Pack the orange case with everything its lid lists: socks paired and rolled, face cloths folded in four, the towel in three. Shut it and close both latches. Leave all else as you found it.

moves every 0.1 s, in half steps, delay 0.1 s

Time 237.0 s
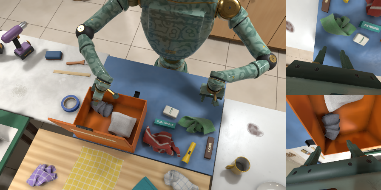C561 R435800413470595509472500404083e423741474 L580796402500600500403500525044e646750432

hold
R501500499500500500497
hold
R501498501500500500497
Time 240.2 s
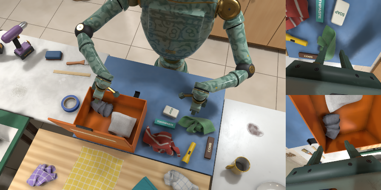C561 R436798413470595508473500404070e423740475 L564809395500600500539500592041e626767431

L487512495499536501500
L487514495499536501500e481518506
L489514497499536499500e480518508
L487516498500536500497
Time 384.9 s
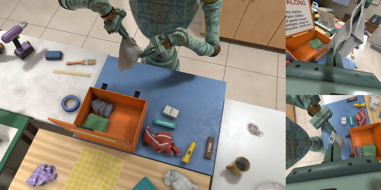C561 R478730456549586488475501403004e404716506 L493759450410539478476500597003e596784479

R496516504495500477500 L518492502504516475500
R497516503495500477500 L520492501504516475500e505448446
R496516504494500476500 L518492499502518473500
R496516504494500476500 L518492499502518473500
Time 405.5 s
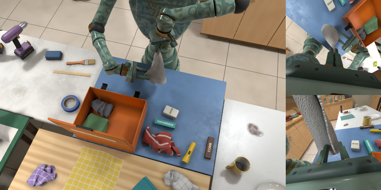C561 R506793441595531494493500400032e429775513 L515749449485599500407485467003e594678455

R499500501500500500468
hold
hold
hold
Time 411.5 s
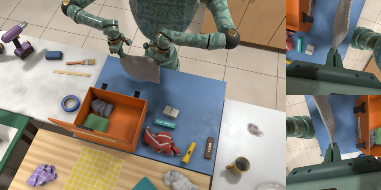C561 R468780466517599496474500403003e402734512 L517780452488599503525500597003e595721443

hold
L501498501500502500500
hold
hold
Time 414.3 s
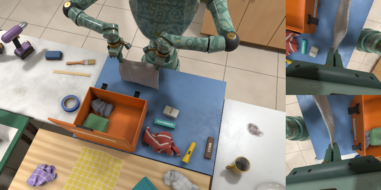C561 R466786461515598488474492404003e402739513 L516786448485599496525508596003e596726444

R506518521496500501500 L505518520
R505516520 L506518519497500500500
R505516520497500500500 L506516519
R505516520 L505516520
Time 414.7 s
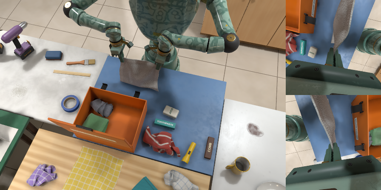C561 R467791465514598483475487404003e401742517 L517791452483598491526513596003e597730444

R506516521 L506518521
R506518521 L506518521
R506518521 L505518520
R505518520 L506516521
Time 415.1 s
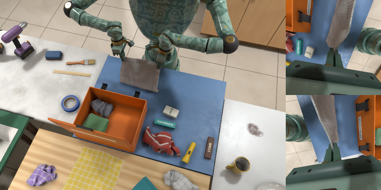C561 R469794470514597482475486404003e401744519 L518795456483598491526513596003e598732445

R505518520 L506516521
R505520523503500500500 L506520521501500499500
R506520524506500500500 L505522523504500499500
R506522524506500500500 L506522524504500499500
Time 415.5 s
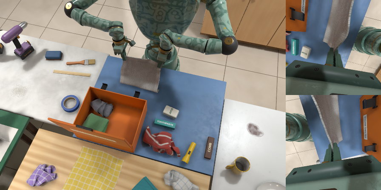C561 R470799474514598483475487404003e400747522 L519799461483598491526513596003e597735445

R508522523504500499500 L506524524504500499500
R508522523504500499500 L506522524506500500500
R506522524506500497500 L506522524507500499500
R505522523509502497500 L506522521509502497500
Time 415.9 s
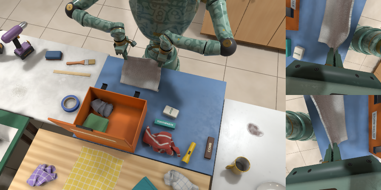C561 R471804479514598488475491404003e401749523 L521804466484599495525509596003e597739446

R505522523509502497500 L506522521509502497500
R508520523509500497500 L508522523509500497500
R508520523511500498500 L506520524510500496500
R508522523511500498500 L505520523511500498500
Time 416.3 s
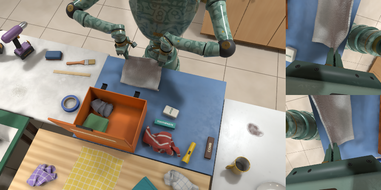C561 R472809484516598494474498403003e401751525 L522809471486599502526502597003e598743447

R505522520511500498500 L505522520511500498500
R502522511517500495500 L504522510516500496500
R500524500521500494500 L500524500523500495500
R499524493523500492500 L497524494524500494500
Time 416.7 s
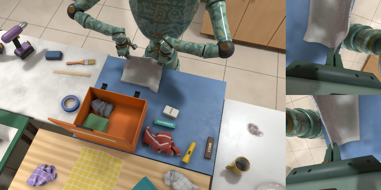C561 R473814488519598504474509404003e402753525 L523814475489599511526492596003e598746449

R499524493523500492500 L499524493524500494500
R496520490521500494500 L498522489521500494500
R496516484519500496500 L496518484517500495500
R495516480516500496500 L495516483516500496500
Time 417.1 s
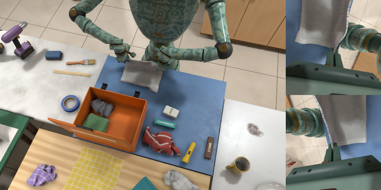C561 R473820487524595521475527407003e405755521 L523820473493595529525473593003e596749449

R494518481516500496500 L494516481516500496500
R495516483516500496500 L495516480516500496500
R495514483513500496500 L496514481513500496500
R498508489509500497500 L499508490509500497500
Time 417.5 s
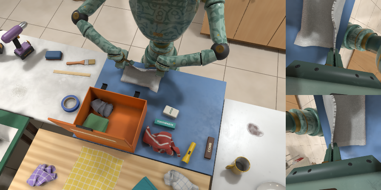C561 R472824482527591533476539411003e409757516 L521824469496591541524461589003e592751450

R500502497
hold
hold
hold
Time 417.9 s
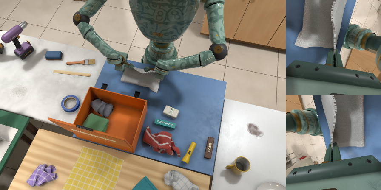C561 R472825481528589536477542412003e410757514 L521825468497590544523458588003e591752450

hold
hold
hold
R500488500491500503500 L500488500491500503500
R500474500483500505500 L500474500483500505500
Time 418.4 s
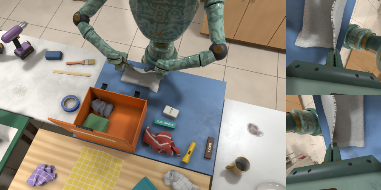C561 R471825481527590535477541412003e410757514 L521825467497590543523459588003e591752450

R501468501479500506500 L500468500479500506500
R500470500479500506500 L499470501479500506500
R500470500480500505500 L500470500480500505500
R500468497479500503500 L500468497480500505500
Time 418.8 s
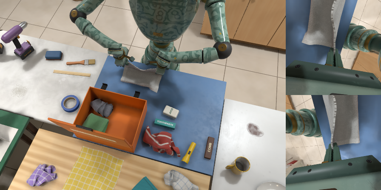C561 R471818481523595520475526407003e406754517 L521818467493596528525475593003e595747449

R499466493480500505500 L499468493480500505500
R498464489483500505500 L498464489483500505500
R496464487486500505500 L496462487484500504500
R496464487487500504500 L496464487486500502500
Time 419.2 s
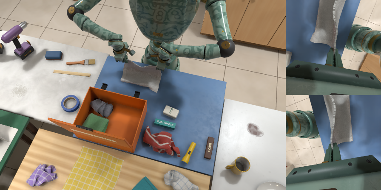C561 R471810479519598506474511404003e403751519 L521810465489598515526489596003e597742447

R495464486486500502500 L495464486486500502500
R495462483486500502500 L496462484487500504500
R495462480491500503500 L495462480491500503500
R495462474 L492462474496500501500
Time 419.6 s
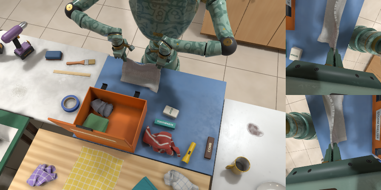C561 R470802475517598497474501403003e401747519 L520802462487599505526499597003e597736446

R493462471499500501500 L493462471
R493462471 L493462471
R493464471 L494462473
R493464471 L494464473
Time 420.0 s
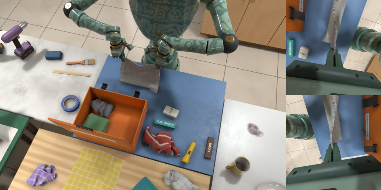C561 R468794469517599496474500403003e402742516 L518794456487599504526499597003e597730444

R493468469 L491468470
R493474469e508494485 L490474468
R491478470 L491478470e496492498
R491478470 L491478470e496494498
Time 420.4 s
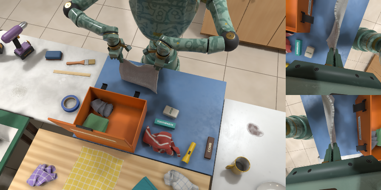C561 R466787462517599496474501403003e403739512 L516787449487599504526499597003e596726444

R491476467 L491476467e493492498
R491478467 L493478466
R490488463 L490488463
R490498457 L489498459
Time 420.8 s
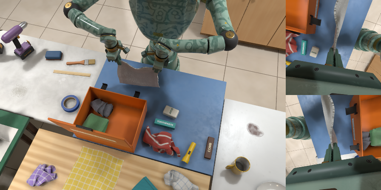C561 R464783455517599496474501403003e404736509 L514783441487599504526499597003e594724443

R488504454 L489504456
R489504459 L489504459
R494500476 L492500474
hold
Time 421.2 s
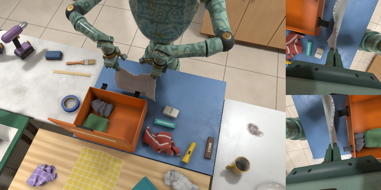C561 R462783445517598496474501403003e408737504 L512784432487599505526499597003e590725443

hold
hold
R500500500
hold
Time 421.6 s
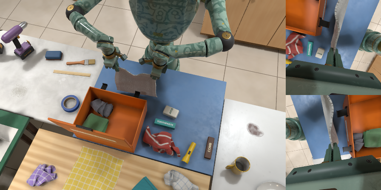C561 R462783445517599496474500403003e408737504 L511783432487599504526500597003e590725443

hold
hold
hold
hold
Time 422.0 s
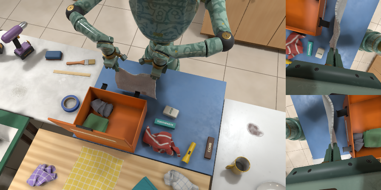C561 R462783445517599496474500403003e408737504 L511783432487599504526500597003e590725443

hold
hold
hold
hold
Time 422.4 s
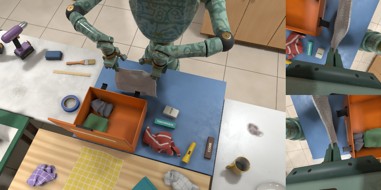C561 R462783445517599496474500403003e408737504 L511783432487599504526500597003e590725443

hold
hold
hold
hold
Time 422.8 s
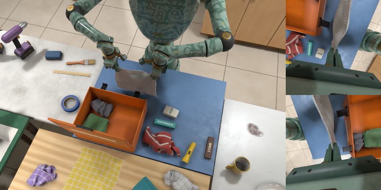C561 R462783445517599496474500403003e408737504 L511783432487599504526500597003e590725443

hold
hold
hold
hold
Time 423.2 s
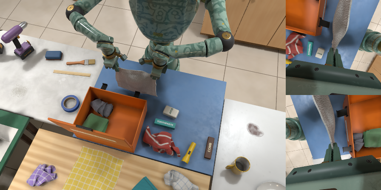C561 R462783445517599496474500403003e408737504 L511783432487599504526500597003e590725443

hold
hold
hold
hold
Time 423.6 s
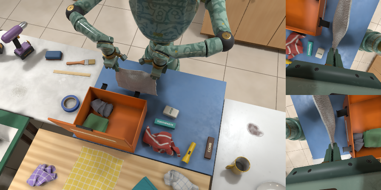C561 R462783445517599496474500403003e408737504 L511783432487599504526500597003e590725443

hold
hold
hold
hold
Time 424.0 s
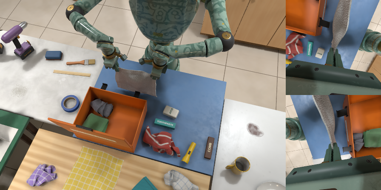C561 R462783445517599496474500403003e408737504 L511783432487599504526500597003e590725443

hold
hold
hold
hold
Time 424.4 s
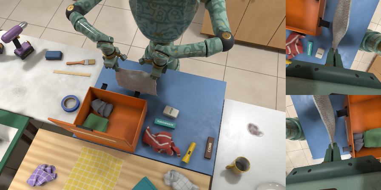C561 R462783445517599496474500403003e408737504 L511783432487599504526500597003e590725443

hold
hold
hold
hold
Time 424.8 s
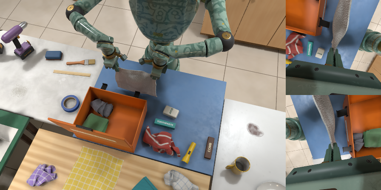C561 R462783445517599496474500403003e408737504 L511783432487599504526500597003e590725443

hold
hold
hold
hold
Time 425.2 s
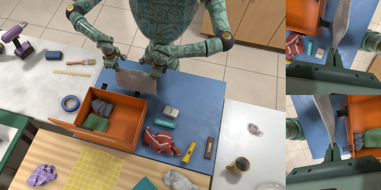C561 R462783445517599496474500403003e408737504 L511783432487599504526500597003e590725443

hold
hold
hold
R504498513 L505498514
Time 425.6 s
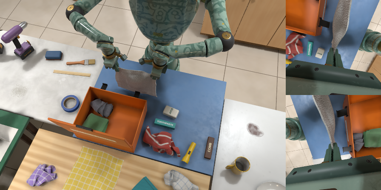C561 R462783445517599496474500403003e408737504 L511783432487599504526500597003e590725443

R507498529 L507498529
R509496533 L509496533
R509496533 L509496533
R509496533 L509496530
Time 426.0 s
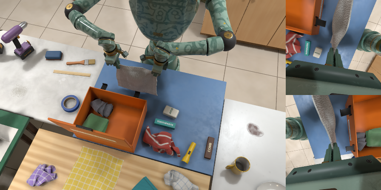C561 R463783450517599496474500403003e406736506 L513783437486599504525500597003e592725443

R510496532 L509498530
R510496532 L509498533
R509498533 L509498533
R509500536501500499500 L509500536
